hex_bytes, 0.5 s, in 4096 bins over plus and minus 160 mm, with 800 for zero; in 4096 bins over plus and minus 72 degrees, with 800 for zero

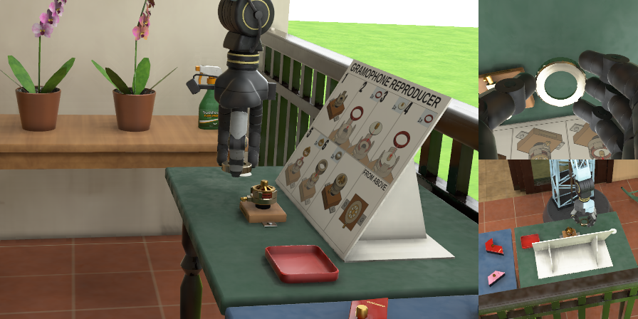R 16 372 1369, 0 100 -1, 3 1 100, 51, tips 0 -36 176, 30 29 177, 0 39 179, -30 29 177. Camera 453, 1 26 96, 100 -5 0

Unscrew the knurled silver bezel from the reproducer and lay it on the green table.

95A9CE8B5800806DE9C298008107F58008008008007DD7F3800800800
